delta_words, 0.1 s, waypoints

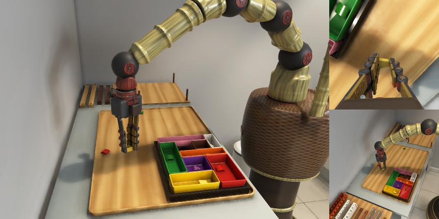R -112 459 754, 0 100 1, -66 0 -75, 23. Base. Camera 1379, 1 39 92, 100 -3 0

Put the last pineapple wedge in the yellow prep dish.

R right 118 up 38 near 104 cw 26 close 2 B500500500
